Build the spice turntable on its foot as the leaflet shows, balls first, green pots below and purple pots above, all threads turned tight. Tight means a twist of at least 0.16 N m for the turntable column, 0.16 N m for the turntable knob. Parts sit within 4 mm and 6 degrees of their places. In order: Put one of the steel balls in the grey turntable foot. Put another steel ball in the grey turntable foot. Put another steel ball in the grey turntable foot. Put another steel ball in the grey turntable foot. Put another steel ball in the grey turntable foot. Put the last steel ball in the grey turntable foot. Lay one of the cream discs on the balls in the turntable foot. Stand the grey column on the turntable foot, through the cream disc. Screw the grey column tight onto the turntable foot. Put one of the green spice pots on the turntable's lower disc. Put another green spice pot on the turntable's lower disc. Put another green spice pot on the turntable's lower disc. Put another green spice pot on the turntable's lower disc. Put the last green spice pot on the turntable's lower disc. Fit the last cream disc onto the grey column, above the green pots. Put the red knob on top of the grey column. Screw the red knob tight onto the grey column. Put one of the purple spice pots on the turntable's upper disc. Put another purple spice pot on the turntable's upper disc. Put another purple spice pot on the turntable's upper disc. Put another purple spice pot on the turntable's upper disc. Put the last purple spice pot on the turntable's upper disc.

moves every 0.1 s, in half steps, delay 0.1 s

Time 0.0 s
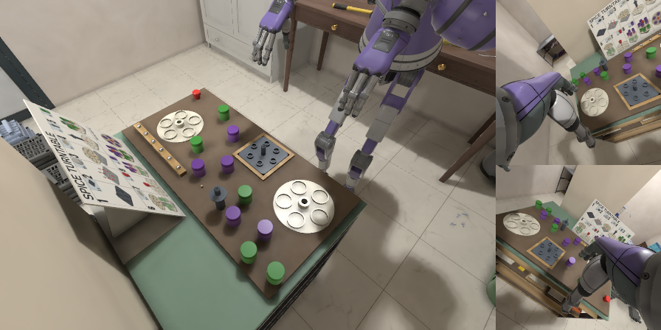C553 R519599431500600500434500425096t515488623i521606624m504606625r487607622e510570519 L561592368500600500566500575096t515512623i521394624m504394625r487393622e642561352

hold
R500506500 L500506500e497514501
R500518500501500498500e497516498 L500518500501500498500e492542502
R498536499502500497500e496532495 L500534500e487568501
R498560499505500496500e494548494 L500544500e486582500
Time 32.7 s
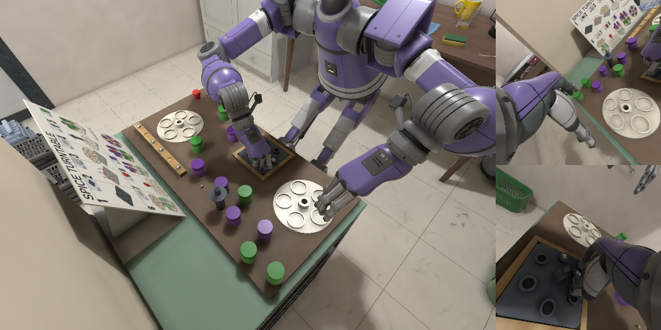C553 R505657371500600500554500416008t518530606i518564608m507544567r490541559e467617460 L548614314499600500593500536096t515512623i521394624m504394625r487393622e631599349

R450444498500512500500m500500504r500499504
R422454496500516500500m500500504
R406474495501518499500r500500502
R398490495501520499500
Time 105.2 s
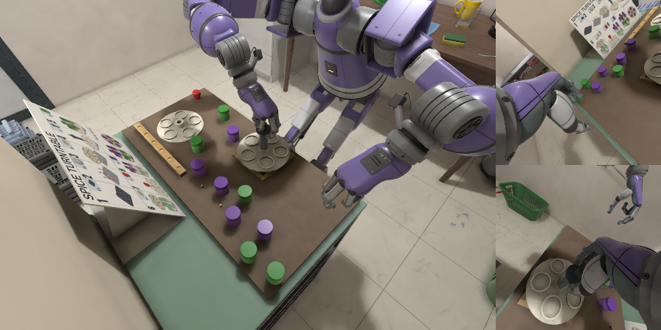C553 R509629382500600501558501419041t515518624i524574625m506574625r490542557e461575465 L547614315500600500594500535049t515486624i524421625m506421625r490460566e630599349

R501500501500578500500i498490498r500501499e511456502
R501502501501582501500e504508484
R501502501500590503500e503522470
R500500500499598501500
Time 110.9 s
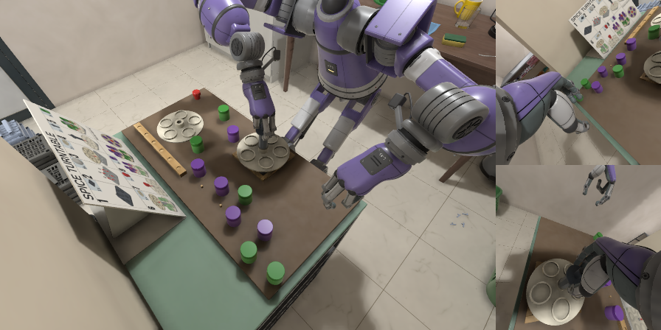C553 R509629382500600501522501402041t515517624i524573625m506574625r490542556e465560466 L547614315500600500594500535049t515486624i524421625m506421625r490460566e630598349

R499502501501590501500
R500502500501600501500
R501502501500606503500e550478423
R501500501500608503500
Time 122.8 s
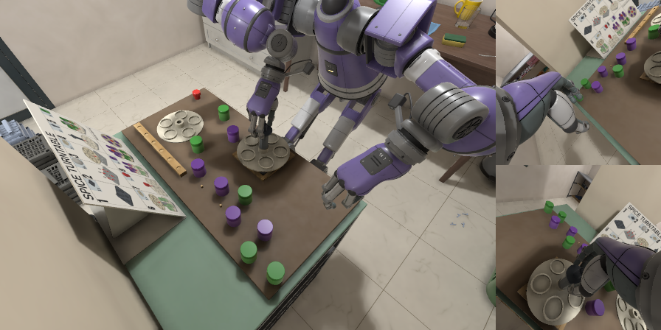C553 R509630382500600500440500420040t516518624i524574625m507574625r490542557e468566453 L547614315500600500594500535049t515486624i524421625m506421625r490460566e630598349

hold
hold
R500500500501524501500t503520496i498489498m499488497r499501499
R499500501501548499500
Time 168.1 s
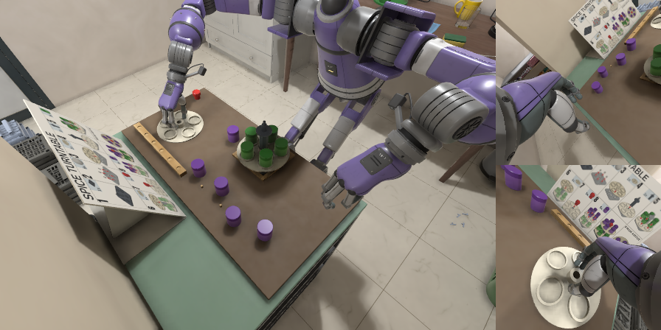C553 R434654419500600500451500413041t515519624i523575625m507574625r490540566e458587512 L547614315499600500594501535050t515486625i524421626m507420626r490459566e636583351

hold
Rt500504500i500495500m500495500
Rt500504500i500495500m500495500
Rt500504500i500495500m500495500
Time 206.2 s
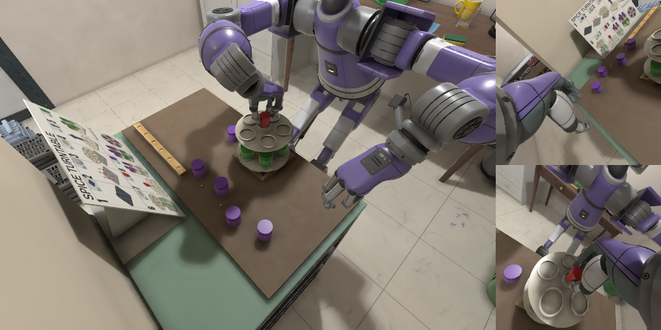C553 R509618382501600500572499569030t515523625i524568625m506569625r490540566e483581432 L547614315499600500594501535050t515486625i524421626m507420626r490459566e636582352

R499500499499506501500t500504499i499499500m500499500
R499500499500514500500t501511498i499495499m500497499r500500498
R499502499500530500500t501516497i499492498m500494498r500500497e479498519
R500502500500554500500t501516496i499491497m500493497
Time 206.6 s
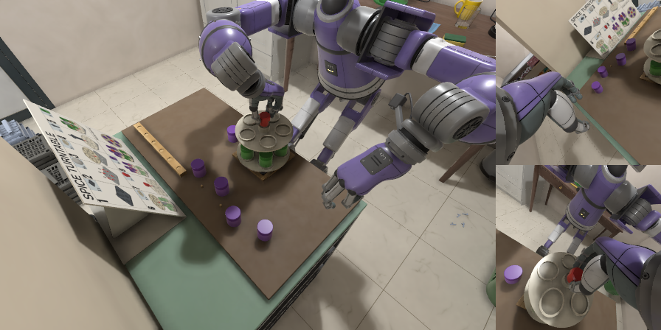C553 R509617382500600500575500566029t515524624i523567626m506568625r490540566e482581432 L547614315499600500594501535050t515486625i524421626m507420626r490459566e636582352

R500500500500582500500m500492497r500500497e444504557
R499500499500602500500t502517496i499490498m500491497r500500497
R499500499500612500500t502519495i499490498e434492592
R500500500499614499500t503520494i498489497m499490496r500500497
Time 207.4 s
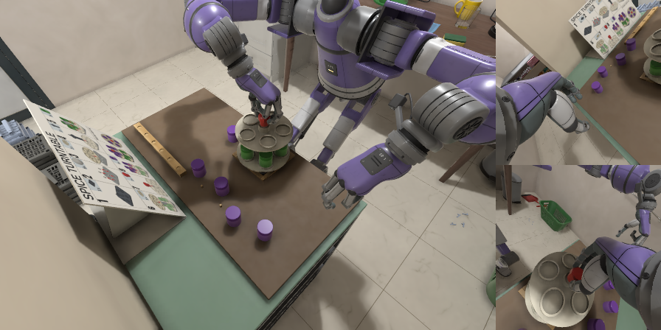C553 R509618382499600501581501442026t515526624i524567625m506567625r490540559e462576461 L547614315499600500594501535050t515486625i524421626m507420626r490459566e636582352

R499500501499594499500m500491497r500501498e510426534
R499500501500590500500
R499502501501592501500e515466490
R500502500500596503500r500501500e510504466
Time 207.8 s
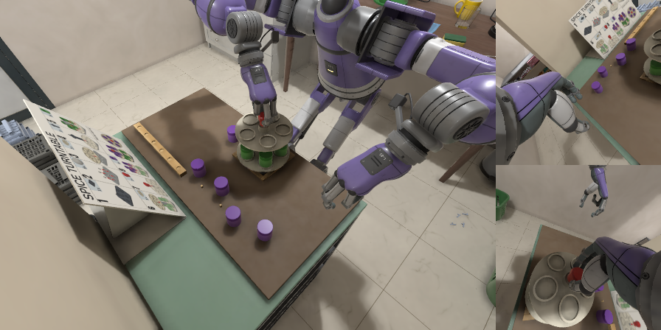C553 R509618382501600501525500403026t515526624i524567625m506567625r490542556e463562469 L547614315499600500594501535050t515486625i524421626m507420626r490459566e636582352

R499502499499604501500
R499500499500608500500
R500500500501612501500
R500502500501612501500e566468417
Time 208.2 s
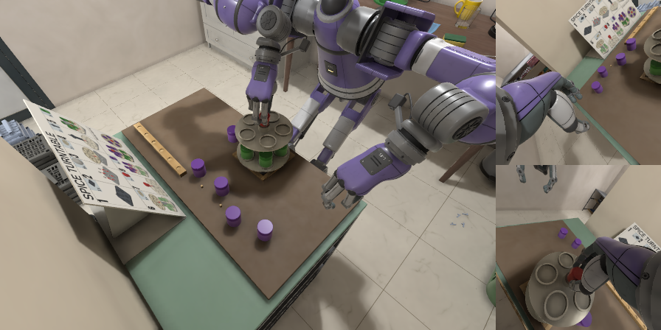C553 R509618382501600500453501411026t516526624i524567625m506567625r490543556e468559459 L547614315499600500594501535050t515486625i524421626m507420626r490459566e636582351

R499500501500612503500
R499500501501610501500e572480428
R500500500501590501500
R500500500500548503500
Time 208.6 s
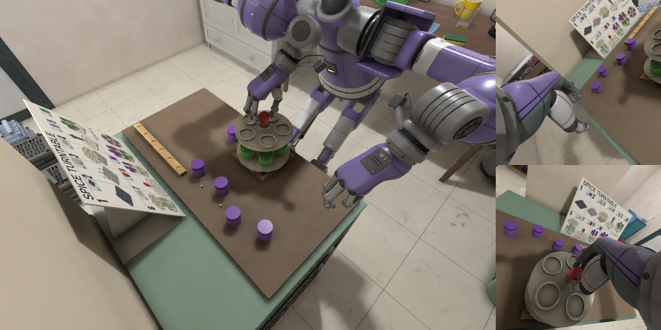C553 R509618382501600500404501473026t516526624i524567625m506567625r490543556e482554443 L547614315499600500594501535050t515486625i524421626m507420626r490459566e636582352

hold
R499500501500502500500t500514497i499491498m500494498r500501499
Rt500513497
hold
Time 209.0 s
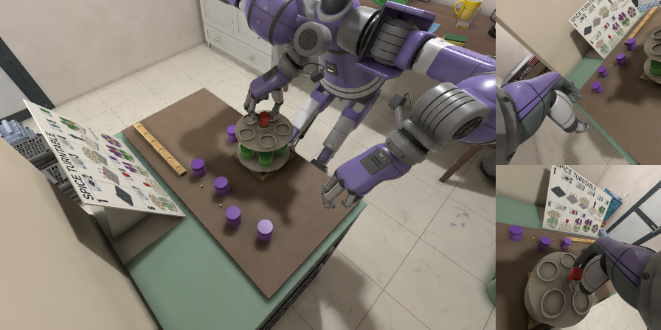C553 R509618382500600500400500494026t516525624i524567625m506567625r490543556e486554439 L547614315499600500594501535050t515486625i524421626m507420626r490459566e636582352

Rt501516496m500493498
Rt501513497i499493498m500494498
R500500503500498500500t500504499i500498499m500498499
Rt500499500i500501500m500501500
R500500500500496500500t500499500i500501500m500502500
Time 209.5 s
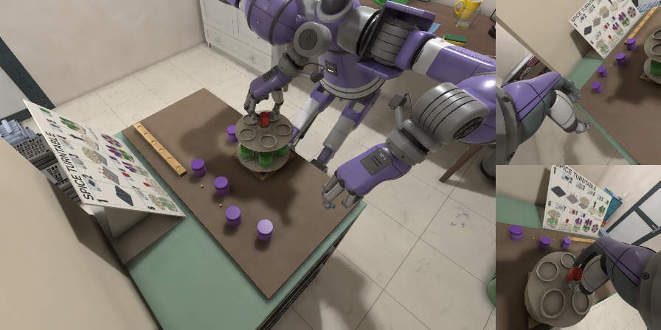C553 R509618382500600500400500494028t516524624i524567625m506568625r490544555e486554439 L547614315499600500594501535050t515486625i524421626m507420626r490459566e636582352

R500500500500486500500t499498500i500502500m500502500e495490512
R500500500500452500500t499498500i500502500m500503500
R500500500500416500500t499494500i499507500m500506500r500499502
R499500501500398500500r500498506e426530565
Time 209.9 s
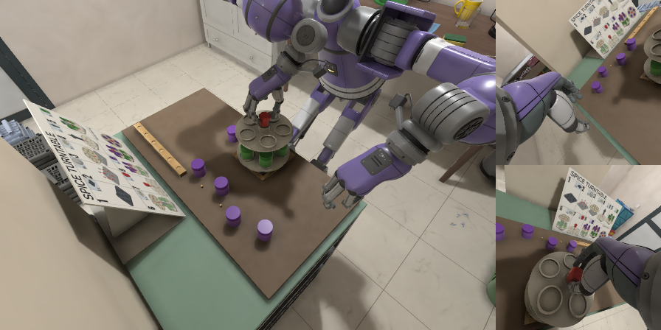C553 R509618381500600500405500470033t515522624i524570626m506571625r490544555e484553441 L547614314499600500594501535050t515486625i524421626m507420626r490459566e636582352

R499500501499396499500t500497500r500497507
R500500500499394499500r500498507
R500500500500392500500r500499505
R500500500500394500500
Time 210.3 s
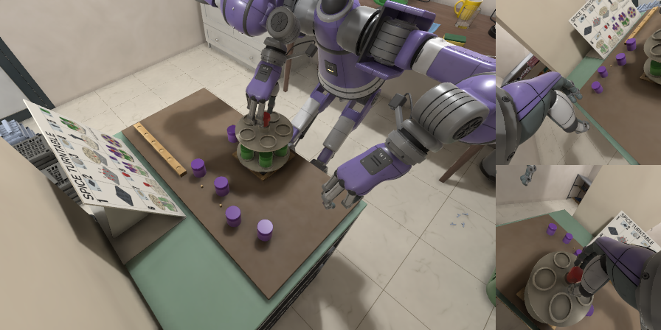C553 R509618382500600500452500412042t515518624i523575626m506575625r490541563e469560456 L547614315499600500594501535050t515486625i524421626m507420626r490459566e636582352

R500500500500396497500r500500502e462546555
R499498499500398497500
R499498499500400497500
R500500497500404497500e491546497
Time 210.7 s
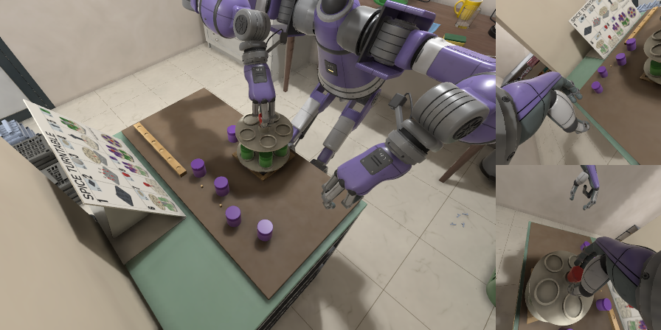C553 R509618382499600501526501403042t515518624i523575626m506575625r490540566e461569467 L547614315499600500594501535050t515486625i524421626m507420626r490459566e636582352

R500500497499408499500
R500498497499404499500e508542459
R500500500501400499500
R500502500500398500500
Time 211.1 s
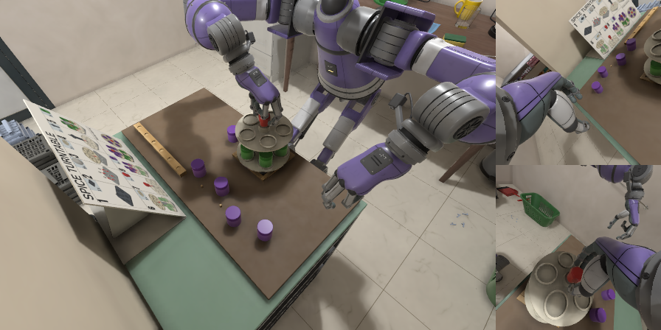C553 R509617382500600500582500443042t515518624i523575626m506575625r490540566e461579462 L547614315499600500594501535050t515486625i524421626m507420626r490459566e636582352

R501502499500396500500e542522416
R501500499500394500500
R501500499501392501500e566496408
R500500500501394501500t500505500i500495500m500496500e571480418
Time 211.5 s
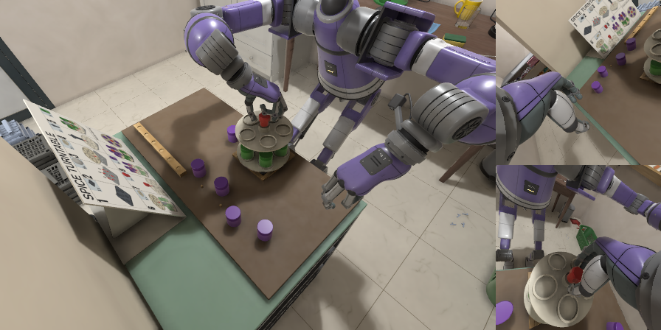C553 R509618382501600499599499515042t515518624i523575626m506575625r490540566e469584446 L547614315500600500594500535050t515486625i524421626m507420626r490459566e636583351

R500500500500394503500e574462427
R500500500500416503500t500505500i500494500m500496500e559462451
R500500500502450504500t500504500i500494500m500496500
R499500501502480504500t500504500i500494500m500496500e517484488
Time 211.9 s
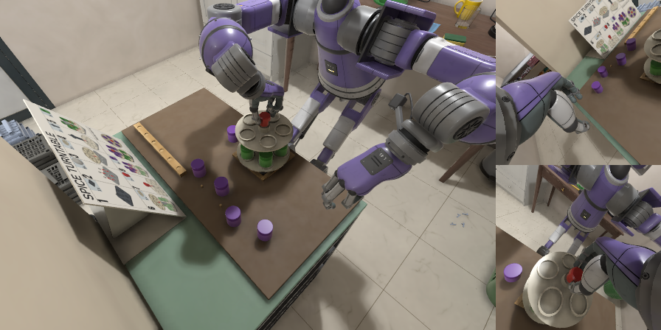C553 R509618382501600500568499573033t515522624i523570626m506571625r490540566e483579432 L547614314499600500594501535050t515486625i524421626m507420626r490459566e636582352

Rt500499500i500494500m500496500
R500500500499502501500i500499500m500496501
R499500499499506501500t500506499i500496499m500499500
R499502499500516500500t501516497i499493498m500496498r500500498
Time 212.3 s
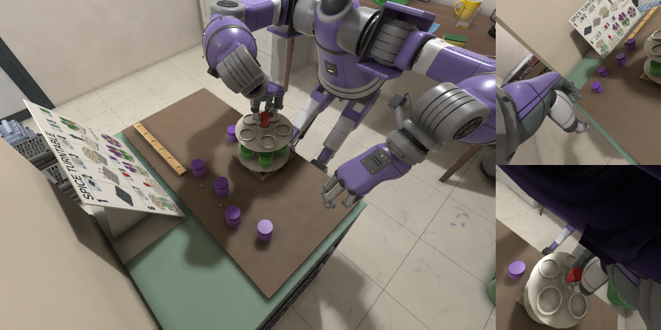C553 R509618382500600500565500576030t515522625i524567626m506567626r490540566e485577431 L547614315499600500594501535050t515486625i524421626m507420626r490459566e636583352

R499502499500532500500t501522494i499488496m500492495r500500497
R500500500500556500500t502521494i498488496m500490496e462498535
R500500500500584500500t503521494i498487496m499489496r500500497
R500500500500604500500r500500497e431498578
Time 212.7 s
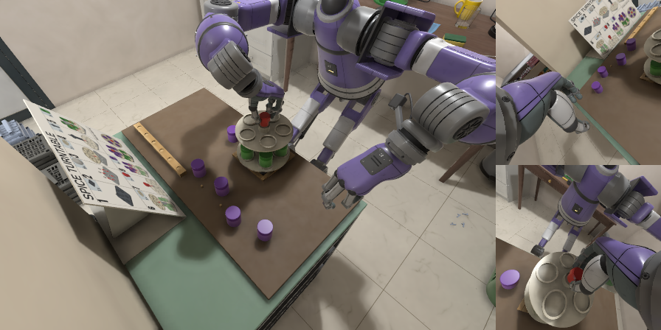C553 R509618382499600500585501552026t514525624i524566625m507568625r490540563e480577434 L547614315499600500594501535050t515486625i524421626m507420626r490459566e636582352

R499500499499608499500e433492590
R499500499499610499500m500490497r500500497
R499500499499608499500e455470589
R499500501499608499500
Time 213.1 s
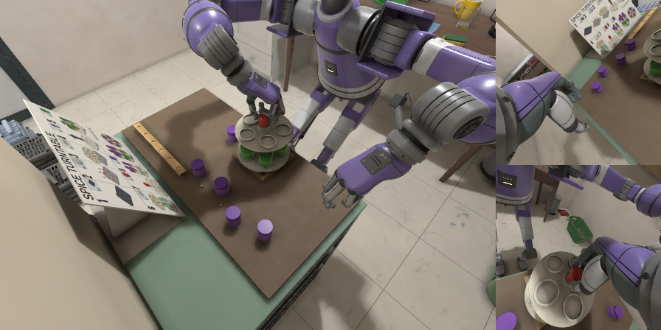C553 R509618382499600501597501477026t515525624i524566625m506567625r490541559e467575451 L547614315499600500594501535050t515486625i524421626m507420626r490459566e636582352

R497500500499606499500r500501498e486436574
R497500500499602499500
R499500501499590499500
R500500500500584500500r500501499e542400520
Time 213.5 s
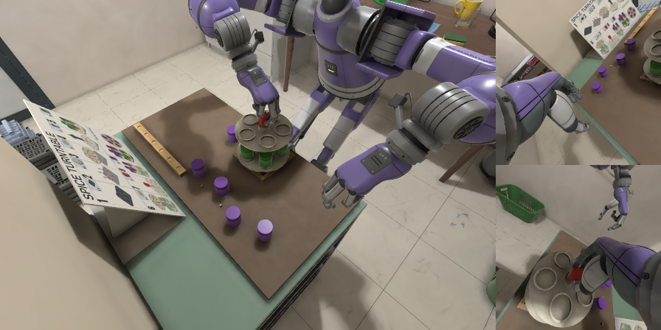C553 R509618382500600501555500417026t515525624i524566625m506567625r490541557e464562466 L547614315499600500594501535050t515486625i524421626m507420626r490459566e636582352

R497500500500578500500
R499500501499576501500e542438493
R499500501500578503500e519482482
R499502499500588500500e504514463
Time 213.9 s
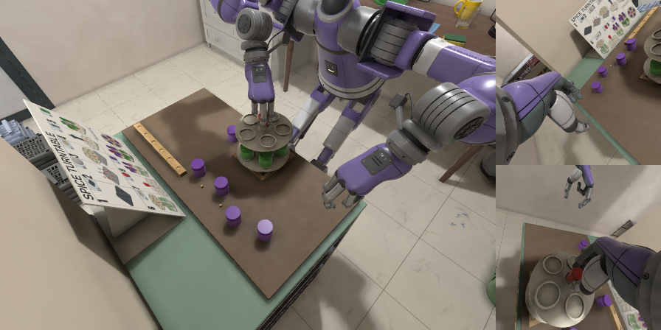C553 R509618382500600500502500400026t514525624i524566625m506567625r490542557e472545468 L547614315499600500594501535050t515486625i524421626m507420626r490459566e636582352

R499502499500600500500e504534440
R500502500499608501500e508548420
R500502500501612501500e522554406
R500500500501610501500t504521494r500501499
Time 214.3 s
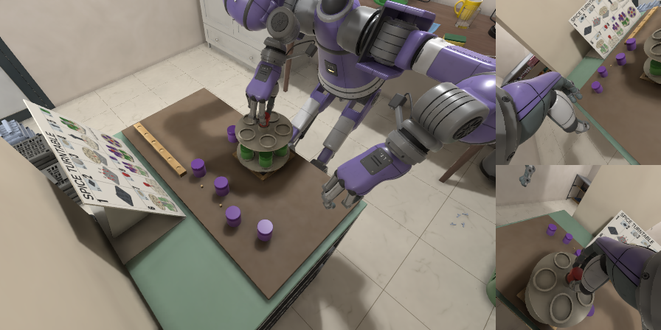C553 R509618382501600499435500424026t515525624i524566625m506567625r490542557e473551457 L547614315499600500594501535050t515486625i524421626m507420626r490459566e636582352

R499500501501604501500
R500500503501574501500
R501500501501530501500
hold
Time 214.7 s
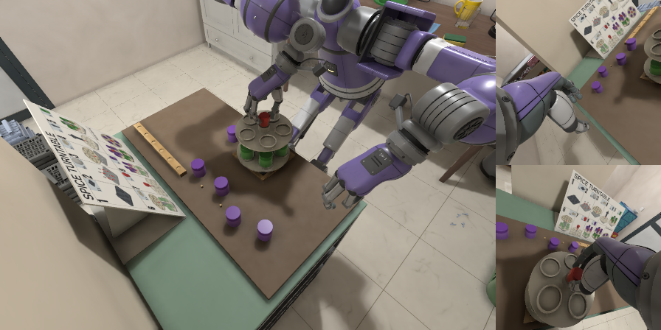C553 R509618381500600499403500476026t516525624i524566625m506567625r490543556e482555442 L547614314499600500594501535050t515486625i524421626m507420626r490459566e636582352

hold
hold
Rt502513497i498492498m500494498
R499500501500498500500t500502500i500499500m500499500
R499500501500496500500t500499500i500501500m500501500
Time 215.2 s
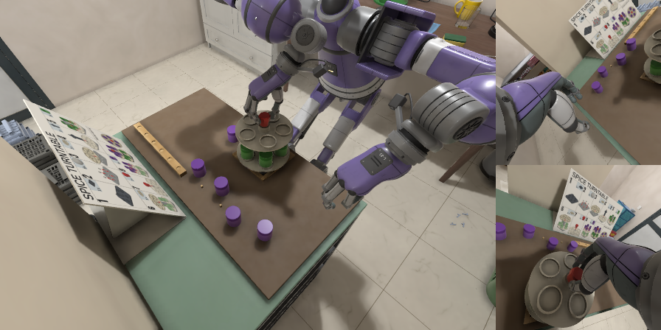C553 R509618382500600500403500476026t516525624i524566626m506567625r490543556e483555441 L547614314499600500594501535050t515486625i524421626m507420626r490459566e636582352

R500500500500486500500t500499500i500501500m500502500
R500500500500452500500t500498500i500502500m500502500
R500500500500416500500t500498500i500502500m500503500
R499500501500398500500t499494500i500508500m500506500r500499503e438516573
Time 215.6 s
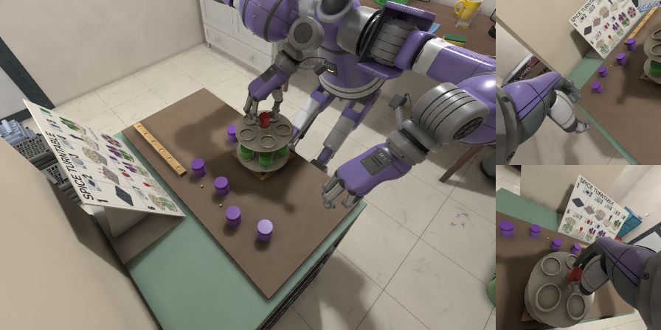C553 R509618381500600500408500461031t516523625i524568626m506569625r490543556e480555444 L547614314499600500594501535050t515486625i524421626m507420626r490459566e636582352

R499500501499392499500t499496500r500498506
R500500500500394497500i499505500r500497507
R500500500499396499500r500498506e452540570
R500500500499398499500r500499504
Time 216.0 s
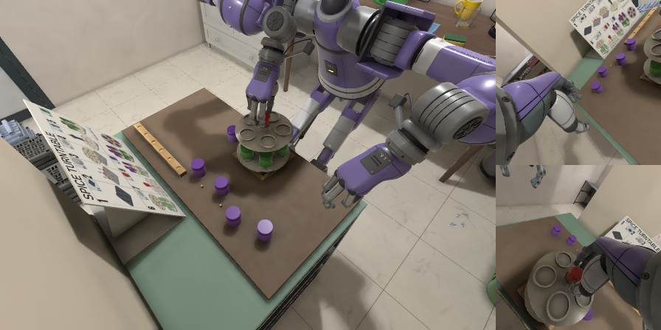C553 R509618382500600501460501408042t515518625i524576626m506575625r490541561e467561460 L547614315499600500594501535050t515486625i524421626m507420626r490459566e636582352

R500498500499402499500r500500503
R499500499500404497500
R499500499500408497500
R499500499499404499500e495576473
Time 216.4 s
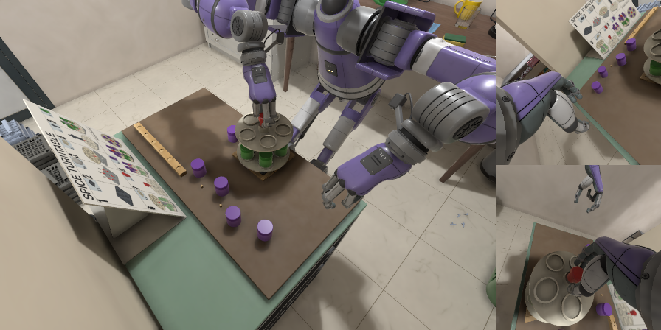C553 R509618382499600501531501405042t515518625i524576626m506575625r490540565e461570468 L547614315499600500594501535050t515486625i524421626m507420626r490459566e636582352

R500500497500400500500
R500502497501396499500
R501500499501392499500
R501500501500394500500t500506500i500493500m500495500e544514418
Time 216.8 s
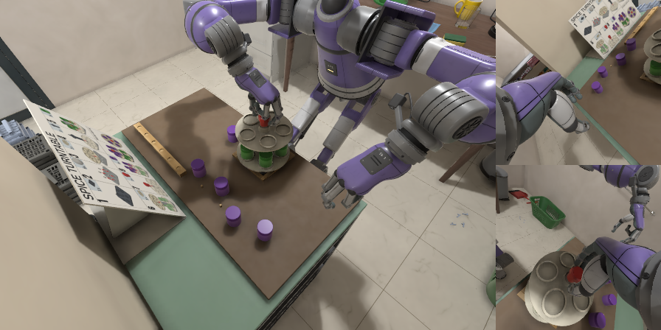C553 R509618382500600500587500450042t515518625i524576626m506575625r490540566e462583459 L547614315499600500594501535050t515486625i524421626m507420626r490459566e636582352

R501500501500394500500
R501500499501414501500i500493500m500495500
R501500499501450501500t500505500i500493500m500495500
R500500500501480501500t500504500i500493499m500495500
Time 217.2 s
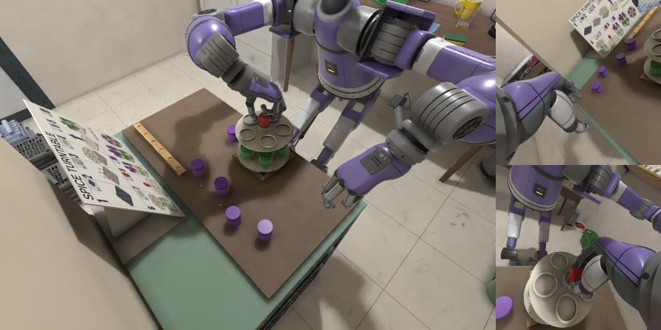C553 R509618382501600500598499520032t515523625i524569626m506570625r490540566e472586442 L547614315499600500594501535050t515486625i524421626m507420626r490459566e636582352

Rt499500500i500498499m500495500
R500500500500502503500t500508498i499494498m500497499
R500500500500506503500t501517495i499491497m500494497r500500497
R497500500500516500500t501521494i499489497m500493496e488496516
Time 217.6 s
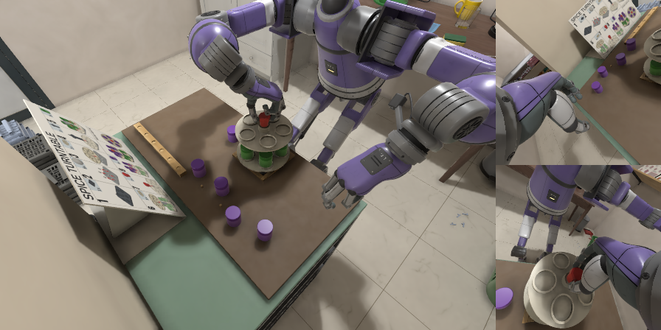C553 R509618382500600500596500528029t515523625i524567626m506567626r490540566e474586440 L547614315499600500594501535050t515486625i524421626m507420626r490459566e636582352

R499500501500532500500t501516496i499491498m500494497r500500497
R500500500500556500500r500500497
R500500500500584500500t504516496i498490498m500492498e453496571
R499500499500604500500t504519495i498489497m500491497r500500497
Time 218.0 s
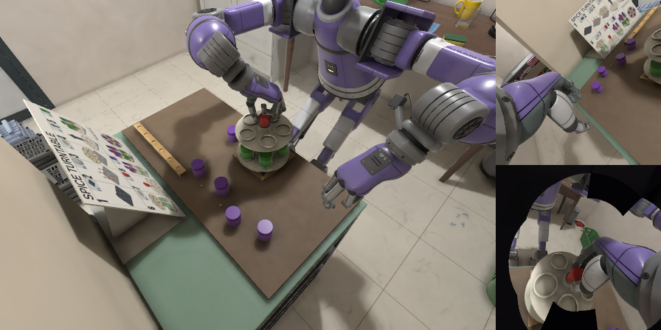C553 R509618382500600500600500505027t514525624i525566626m506568625r490540562e469586446 L547614315499600500594501535050t515486625i524421626m507420626r490459566e636582352

R500500500500608500500t504521494i498487497m499490497r500501497
R500500500499606499500i498487496e469464578
R499500501499602499500r500501498
R499500501499600499500r500501498
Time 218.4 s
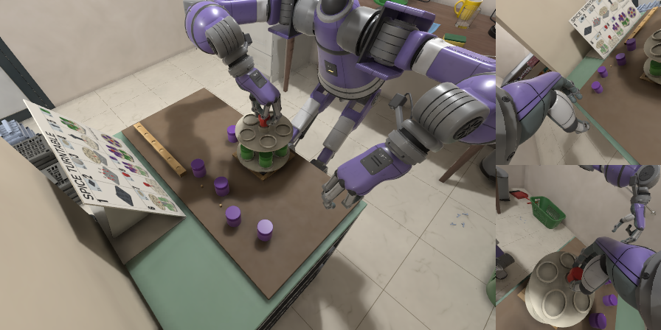C553 R509618382500600501576501435026t515525624i525566626m506567625r490541558e461581462 L547614315499600500594501535050t515486625i524421626m507420626r490459566e636582352

R499500501500598500500
R499500501500596500500e511458497
R500500500500600503500t504521494r500501499e516474471
R500500500500606503500
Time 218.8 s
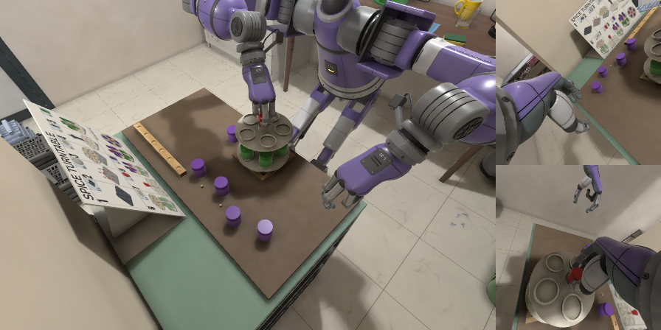C553 R509618382501600501514500401026t515525624i525566626m506567625r490542556e461571467 L547614315499600500594501535050t515486625i524421626m507420626r490459566e636582352

R500500500500610503500
R500500500500602503500e551458427
R500500500500566503500
R499500501500526503500
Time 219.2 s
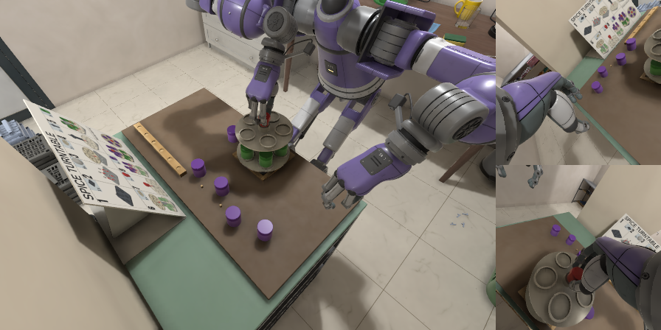C553 R509618382501600500442500419026t515525624i525566626m506567625r490543556e468564455 L547614315500600500594500535050t515486625i524421626m507420626r490459566e636582352

hold
hold
R500500500503526500500t504525492i497486496m500490496
R500500500501554499500t505530490i496483495m500487495
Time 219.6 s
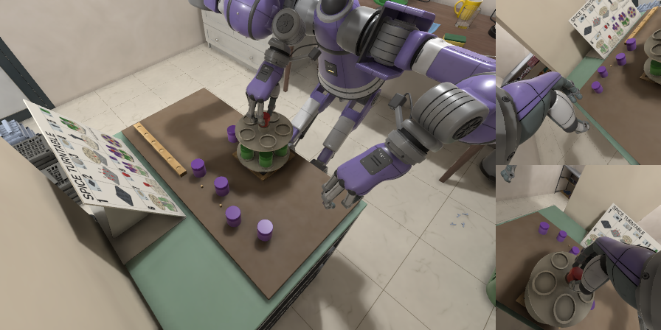C553 R509618382500600499433500426026t515525624i525566626m506567625r490543556e470563452 L547614315499600500594501535050t515486625i524421626m507420626r490459566e636582352

R500500500500566500500t505530489i496483494
R500500500501566501500t506530489
R499500501501554501500e537482466
R500500503501544501500e539468476
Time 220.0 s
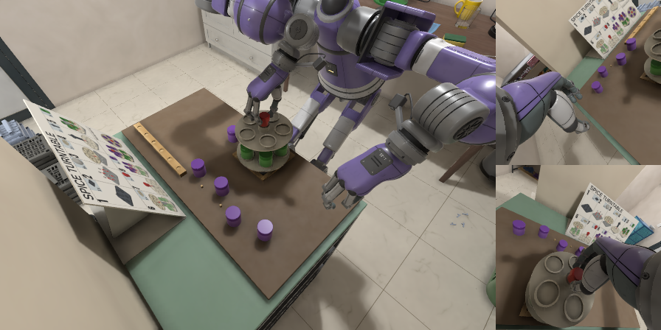C553 R509618381501600500408500460025t512526624i524565626m506567625r490543556e477562443 L547614314499600500594501535050t515486625i524421626m507420626r490459566e636582352

R500500503500534500500t510530489m500486494
R501500501500526500500
R500502500500518500500t513530489m499485494
R499502501501512501500
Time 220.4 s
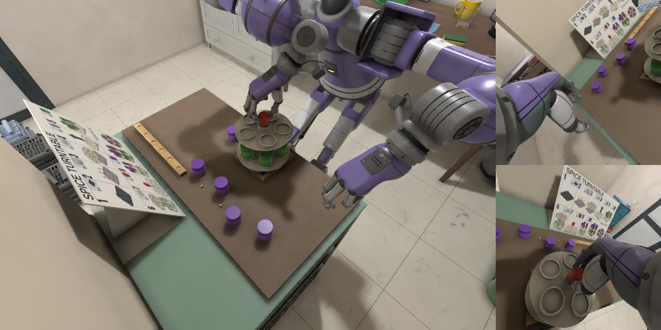C553 R509618381500600499401500485025t510526624i524565625m507568625r490543556e483558439 L547614315499600500594501535050t515486625i524421626m507420626r490459566e636582352

R500500503500508500500
Rt514530489
hold
Rt515531489
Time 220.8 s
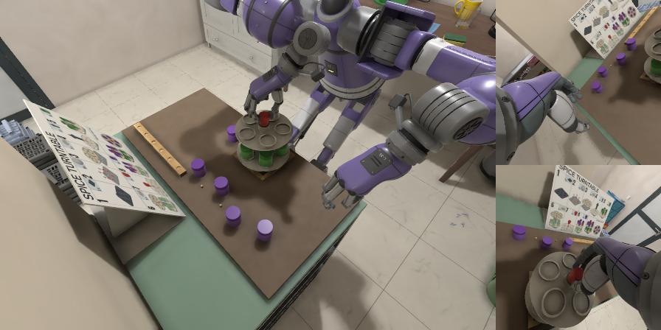C553 R509618382500600499400500490025t510526624i524565625m506568625r490543556e484558438 L547614315499600500594501535050t515486625i524421626m507420626r490459566e636582352

hold
Rt516531488
Rt513524492i498488496m500488495
Rt505508499i499496499m500496499
R499502501501504499500t500499500i500501500m500501500
Ri499501500
Rt500499500i499502500m500502500
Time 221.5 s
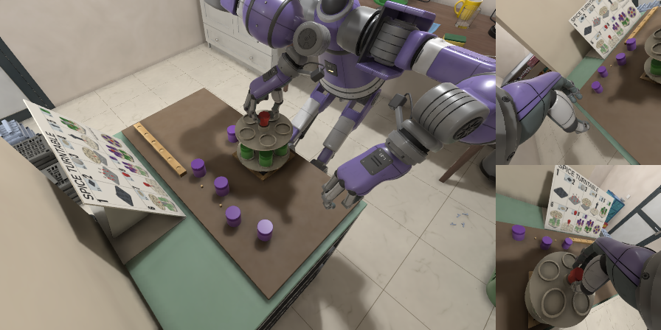C553 R509618382500600500400500491028t511524624i525566626m506569625r490543556e484558438 L547614315499600500594501535050t515486625i524421626m507420626r490459566e636582352

Rt500498500i499502500m500502500
R500496500t500495500i500506500m500506500r500499502
R499478499t502493500i500509500m500506500r500499505
R493458496500496500500t503495500i500507500m500504500r500497506e502476513
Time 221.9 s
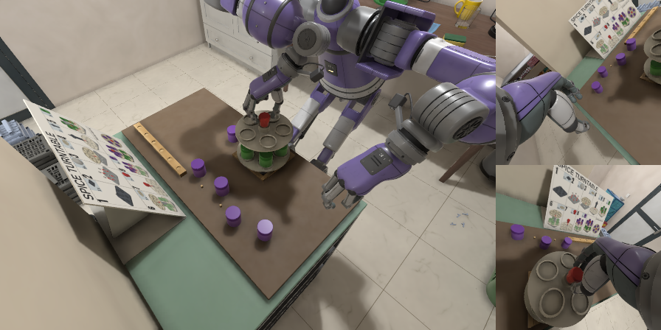C553 R509618382500600500400500492036t511521624i524571626m506573625r490542557e484559438 L547614315499600500594501535050t515486625i524421626m507420626r490459566e636582352

R467454488500488500500t503498500i500503500m500501500r500498506e490476526
R437462480500478500500t502499500i500501500m500501500r500499505e473486538
R416476473500470500500t501497500i500503500m500504500r500500504e461502542
R407488471499464501500e455512545
